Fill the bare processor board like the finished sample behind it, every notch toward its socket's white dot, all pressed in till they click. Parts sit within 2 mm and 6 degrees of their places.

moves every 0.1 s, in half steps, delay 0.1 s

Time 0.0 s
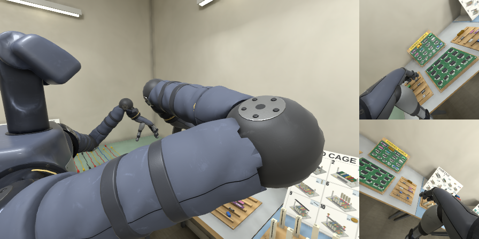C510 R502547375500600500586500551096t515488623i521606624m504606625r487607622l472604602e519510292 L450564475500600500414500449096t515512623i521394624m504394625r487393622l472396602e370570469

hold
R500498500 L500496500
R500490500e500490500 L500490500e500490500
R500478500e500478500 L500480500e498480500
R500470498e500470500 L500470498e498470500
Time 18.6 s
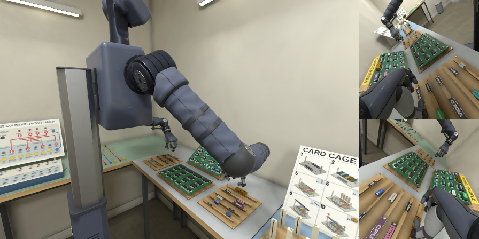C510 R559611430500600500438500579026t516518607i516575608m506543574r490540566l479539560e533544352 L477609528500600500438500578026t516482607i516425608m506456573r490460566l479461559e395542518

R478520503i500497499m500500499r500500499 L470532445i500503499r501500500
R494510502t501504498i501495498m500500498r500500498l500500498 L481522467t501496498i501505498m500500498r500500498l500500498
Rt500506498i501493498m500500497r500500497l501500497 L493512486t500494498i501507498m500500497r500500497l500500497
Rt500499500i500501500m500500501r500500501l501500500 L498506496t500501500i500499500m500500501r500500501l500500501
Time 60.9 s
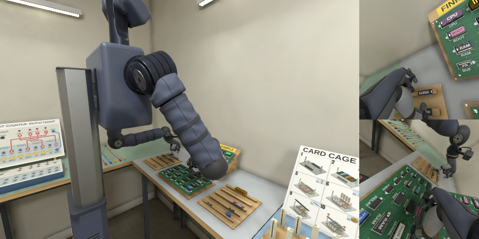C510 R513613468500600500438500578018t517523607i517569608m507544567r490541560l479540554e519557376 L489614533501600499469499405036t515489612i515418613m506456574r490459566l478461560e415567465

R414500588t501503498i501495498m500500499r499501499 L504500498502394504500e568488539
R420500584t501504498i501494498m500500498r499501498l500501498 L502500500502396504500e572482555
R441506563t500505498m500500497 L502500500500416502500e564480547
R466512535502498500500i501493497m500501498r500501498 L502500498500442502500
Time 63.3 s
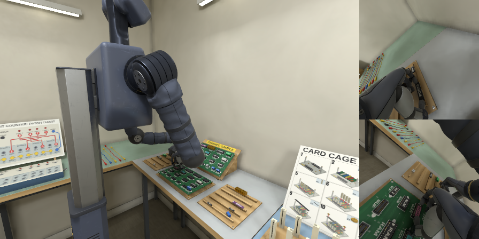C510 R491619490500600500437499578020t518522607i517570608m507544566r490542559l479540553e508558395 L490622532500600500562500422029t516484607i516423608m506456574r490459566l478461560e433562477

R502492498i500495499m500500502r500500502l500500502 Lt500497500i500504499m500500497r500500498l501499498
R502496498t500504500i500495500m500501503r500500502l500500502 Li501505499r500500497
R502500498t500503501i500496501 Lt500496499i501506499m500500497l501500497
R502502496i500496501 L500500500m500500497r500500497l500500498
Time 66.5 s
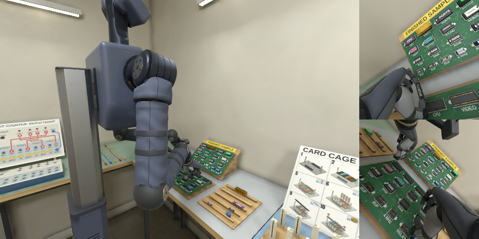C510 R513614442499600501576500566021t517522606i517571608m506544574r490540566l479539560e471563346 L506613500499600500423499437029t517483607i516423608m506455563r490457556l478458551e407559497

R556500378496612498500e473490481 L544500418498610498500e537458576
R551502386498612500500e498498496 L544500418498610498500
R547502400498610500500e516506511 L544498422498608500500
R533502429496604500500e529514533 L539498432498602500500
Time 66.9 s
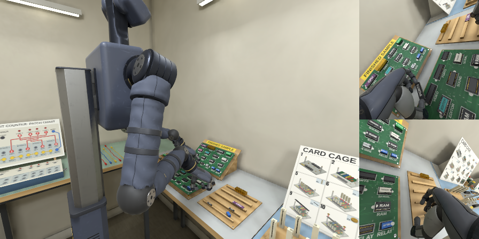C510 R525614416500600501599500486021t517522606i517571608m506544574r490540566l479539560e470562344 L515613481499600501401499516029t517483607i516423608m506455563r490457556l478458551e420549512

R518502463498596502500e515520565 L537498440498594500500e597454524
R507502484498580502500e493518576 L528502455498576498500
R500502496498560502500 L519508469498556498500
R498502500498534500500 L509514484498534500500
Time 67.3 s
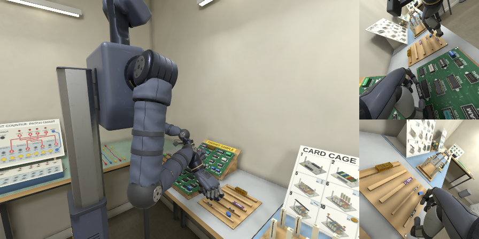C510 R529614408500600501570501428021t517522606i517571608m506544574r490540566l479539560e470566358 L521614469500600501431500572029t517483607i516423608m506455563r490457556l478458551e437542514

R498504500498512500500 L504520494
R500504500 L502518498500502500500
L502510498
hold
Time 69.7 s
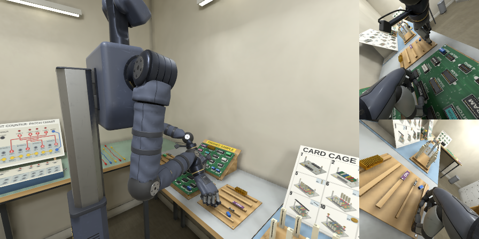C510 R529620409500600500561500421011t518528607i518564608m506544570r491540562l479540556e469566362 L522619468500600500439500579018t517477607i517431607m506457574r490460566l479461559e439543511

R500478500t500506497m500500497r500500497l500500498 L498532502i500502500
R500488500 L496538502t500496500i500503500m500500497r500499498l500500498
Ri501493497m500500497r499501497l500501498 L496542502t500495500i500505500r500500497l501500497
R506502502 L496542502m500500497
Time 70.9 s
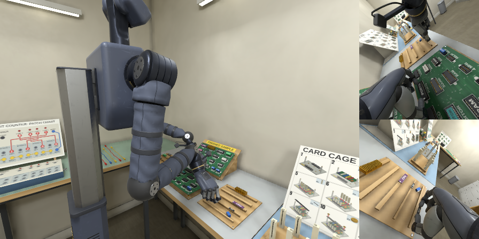C510 R528617409500600500561500421011t518528607i517564608m506545563r490543556l478542551e468566361 L522617469500600500439500579026t516481607i516425608m506457574r490460565l479461559e439543512

Li500501500
L500500502500498500500t500496500i500504500
R500498500500490500500e509500484 L494498504500490500500i501505500e490496510
R500494500500476500500e514498467 L486496505500476500500t501496500i501505500e471502515
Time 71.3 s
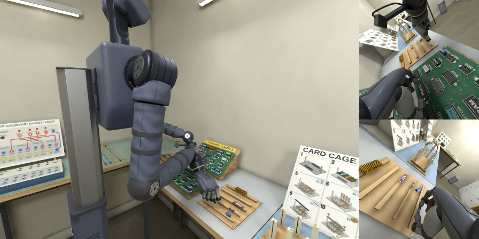C510 R529617409500600500562500421011t518528607i517564608m506545563r490543556l478542551e469566360 L522617469500600500438500578023t516479607i516427608m506457574r490460566l479461560e438543513

R500490500500452500500 L469492515500452500500i501504500e432522507
R500486500500430500500 L453490522500432500500i500503500e400536495
R498486498500418500500 L441488529500420500500t500498500e385540481
R498490500502410500500 L432490535500412500500t500500499i500502499l500500499e378546458
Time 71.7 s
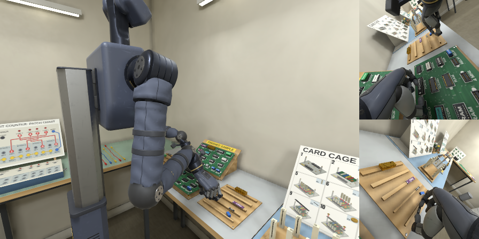C510 R529614409500600500589500454011t518528607i517564608m506545563r490543556l478542551e475562343 L514615472500600500412500547017t517476607i517432608m506457574r490460566l479461560e418549512

R496494506502404500500 L424494541502404500500i500500501l500500499e377548434
R485496519502398500500 L418498544502396500500t500500499i500501500e384544413
R468498539502392500500 L414500546502390500500t500497499i500503499m500500499r500500498l500500499e401538397
R447500568500390502500 L412502548502390500500t500499501i500500499m500500501r499500500l500500501
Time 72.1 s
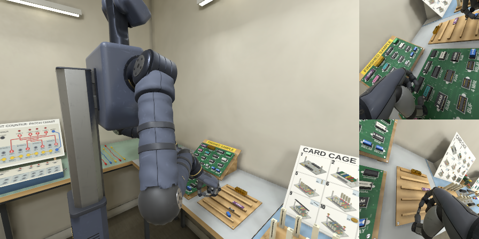C510 R526613412500600500596500527011t518528607i517564608m506545563r490543556l478542551e493551324 L497614482500600499403500474016t517476606i517433608m506457574r490460566l479461559e393558494

R430500591500390502500 L410502550500390502500t500499501i500499500l500500501
R423500603502390500500 L410504548500388502500m500500501r500500501
R419500606502390502500 L410504546502388502500e487516397
R419500606502388502500 L410504546502390502500e504512410
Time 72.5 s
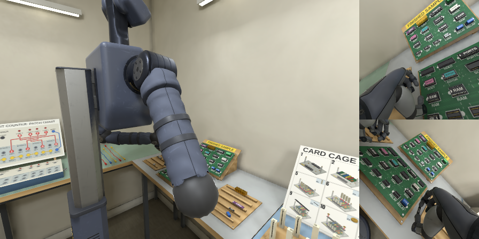C510 R510613431501600499543501590011t518528607i517564608m506545563r490543556l478542551e512550333 L477613492501600499456500410015t517474607i517432607m506457575r490460566l479461560e384562471

R421498607502390502500 L414504544500390502500e519510431
R425498603502394502500 L418504540498392504500e535512442
R434500591502404502500 L428504535498402504500e544512448
R455506564502432502500 L451504522500424502500e544510462
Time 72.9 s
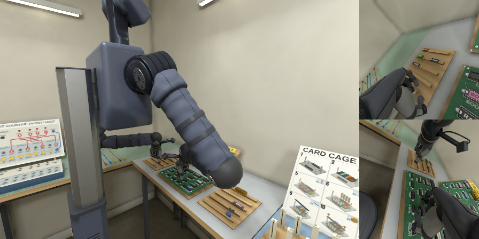C510 R493613453501600500463500593011t518528607i517564608m506545563r490543556l478542551e531547362 L458613502501600500536500407015t517474607i517432607m506457575r490460566l479461560e389565457

R476512537500462502500 L473502511500452502500
R489518516500482500500 L490502502498478502500
R496518506
R498514502
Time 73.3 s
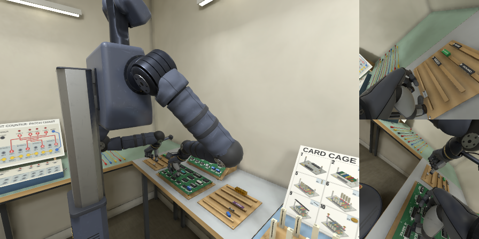C510 R488617460501600500440500580011t518528607i517564608m506545563r490543556l478542551e534546372 L452614505500600500562500422015t517474607i517432607m506457575r490460566l479461560e393565454

L500502500500500500500
R500502502 L500502500
hold
hold
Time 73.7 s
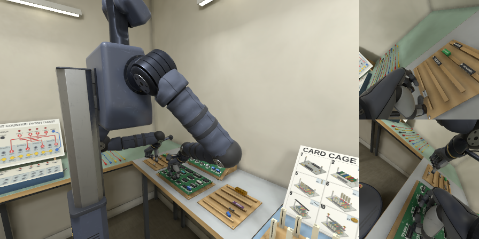C510 R488618460500600500440500580011t518528607i517564608m506545563r490543556l478542551e533546373 L452614505500600500563500422015t517474607i517432607m506457575r490460566l479461560e393565454

R500502500 L502506498
R500504500500502500500 L502512498
R500504500 L502520500
R500506500 L504524500
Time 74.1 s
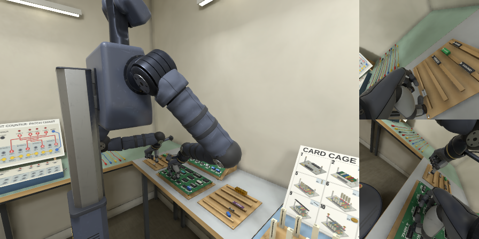C510 R488619460500600500441500581011t518528607i517564608m506545563r490543556l478542551e533547372 L453616505500600500563500422015t517474607i517432607m506457575r490460566l479461560e394566454

R500508498 L502524500
Rt500504498i501494497 L500522500t500496500i500504500
R500504500t500501499i500498499 L500514500t500495500i500505500
R500502500t500499500i500501501 L500508500
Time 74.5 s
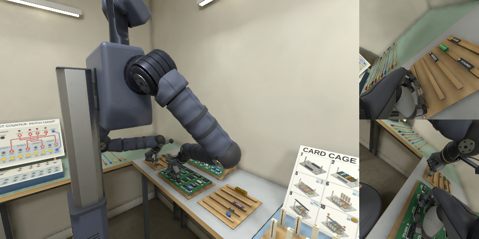C510 R488619460500600500441500581011t518528607i518564608m506545563r490543556l478542551e533547372 L453621505500600500563500422012t517473607i517434608m506457575r490460566l479461560e394566454

R500496500t500498500i500503501 Li501505500
R500492500t500502499i500499499m500499511r500497510l501497509 Lt501498500i501505500
R502492500t500505498i501496498m500499510r500497509l501497508
R502494498t500508497i501493497m500499505r500498505l501499504 Lt501501500i499500500
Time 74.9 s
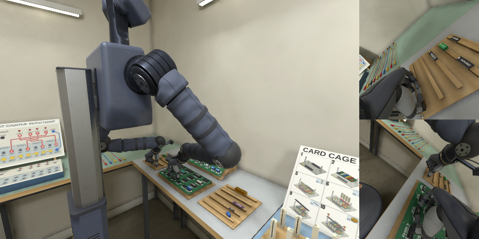C510 R488619460500600500441500581011t518528607i518565608m506543568r490541560l479540555e533547372 L453622505500600500563500422006t517469607i518439608m506457575r490460566l479461560e394566454

R502496498t500504500i501496500m500500503r500500503l500500503 Lt500499499i500502499m500500499r500500499l500500499
Ri500497501 Lt500496498i501504498m500500497r500500497l500500497
R502502500i500497502m500500503 L500498500t500495497i501505497l501500497
R502504498t500501501i500497501 L500494500m500500497r500500497
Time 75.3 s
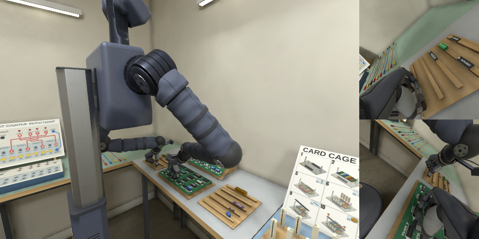C510 R488618460500600500441500581003t518533606i518559607m506543573r490540565l479539559e533546372 L453622505500600500563500422005t518469606i518440608m506457573r490460564l478461558e394566454

R502508498t500503500 L500488500t500494497i501507497m500500497r500500497l501499498
R500514500t500504500 L500482500m500500497l501500498
R498522500t500501499i500497499l500500499 L500478500m500500497r500500497l500500498
R500532498t500503498i500496498m500500498r500500498l500500497 L500480500m500500497r500500497l500500498
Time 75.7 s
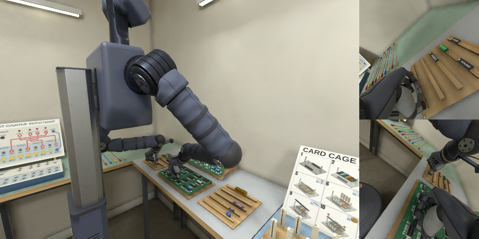C510 R488620460500600501441500581000t518536606i519555607m507543574r490540566l479539560e533547372 L453618505500600500562500422005t518468606i518440608m507457569r490460561l479460555e394566454

R500538496t501504498i501496499m500500497r500500497l501500497 L500488502
R502540494m500500497 Lm500500497r500499497l500499498
R504540490m500500497r500500497l501501497
R505534486l500500498 Lm500500497l500499498
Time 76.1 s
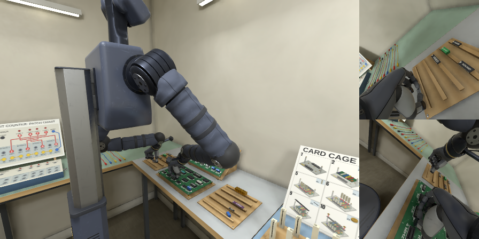C510 R488621462499600502441498581000t518538601i520551602m507543571r490540563l479539557e532547373 L453616505501600500562500422005t518468607i518440608m507456566r491460558l479460553e394565454

R505520486t500499504i499503505m500500499r500500499l500500499
R505504486t499496505i498507506m500500503r500500502l500500502 Lm500499498r499499499l500499499
R505490488t500493504i498510505m500500505l500499503
R502480492t500493503i498509504m500500502
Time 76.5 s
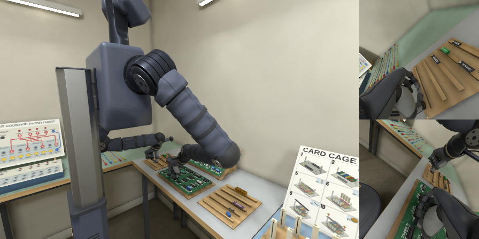C510 R488620460500600500441500581000t518537604i519555605m507543571r490540563l479539556e533547372 L453616505500600500563500422005t518468607i518440608m507456563r490459557l478459551e394566454

R500480498i499507502m500500502r500500502l500500502 Lm500499500r500498499
Ri500502501r500500502
Rr500500502l500500501
Ri500499500l500500501
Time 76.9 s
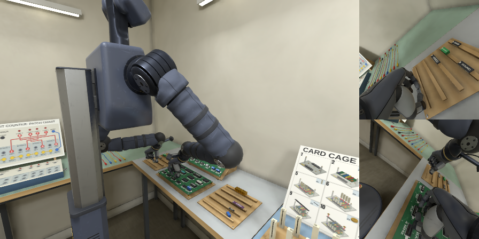C510 R488617460500600500441500581006t518532606i518563608m507543574r490540565l479539559e534546371 L453616505500600500563500422006t518468607i518440608m507455563r490457556l478458551e394566454

R500500498500502500500t499496500i499504499 L502500498500502500500
R504498494500510500500t499490500i499509499 L504498494500512500500
R513496487500524500500i499509500 L509494488500526500500
R529492469500554500500 L521490473500554500500e453490526
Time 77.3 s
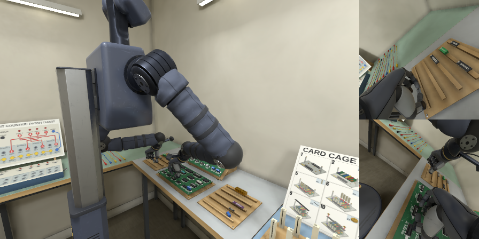C510 R489617459500600500446500584015t517526606i517568607m507543574r490540566l478539559e532547368 L454616504500600500557500418006t518468607i518440608m507455563r490457556l478458551e392565454

R548486450500582500500 L532486455500584500500e434484543
R565488433500598500500 L543486440500600500500e433478555
R575492425500606500500 L551488432500606500500e445476566
R580496422500608498500 L553494430500610500500e459476576
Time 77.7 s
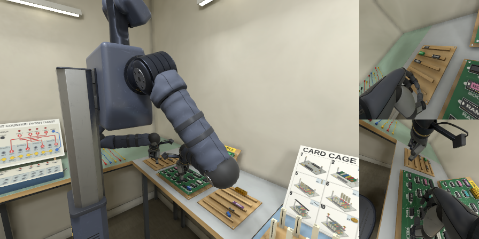C510 R501614447499600500506500600020t517522606i517572608m507543574r490540566l478539560e517552344 L462613493499600500496500400006t518468607i518440608m507455563r490457556l478458551e379561466

R582500424500608498500 L555500430498610498500e474478587
R582502424500608498500 L555500432498610498500e494478596
R580500424498608498500 L555500432498610500500e515478601
R580500422498608498500 L555500430498610500500e537480602
